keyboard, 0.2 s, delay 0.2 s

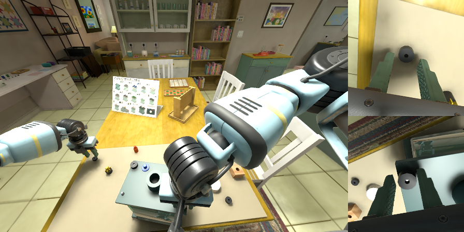R 26 393 102, 0 100 0, -100 0 8, 32. L -450 562 365, 0 100 0, 100 0 8, 35. Base. Camera 618, 0 62 78, 100 0 0

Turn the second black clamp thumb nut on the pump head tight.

R> q23
